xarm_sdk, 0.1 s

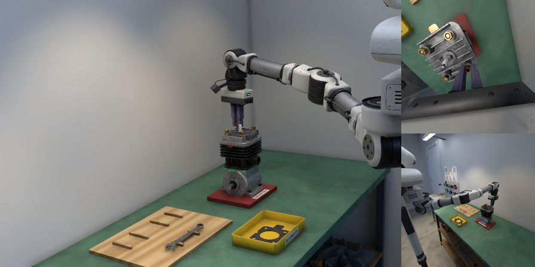R 838 -330 253, 0 0 -100, 96 -27 0, 12. Base. Camera -60 1241 680, 54 -80 -25, -84 -55 -6
arm.set_servo_cartesian([838.0, -329.8, 253.1, 179.8, 0.2, 74.5])
arm.set_gripper_position(93)
base.move(0.0, 0.0, 0.0)

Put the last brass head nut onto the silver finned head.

arm.set_servo_cartesian([838.3, -329.5, 253.3, 179.6, -0.1, 44.9])
arm.set_gripper_position(0)
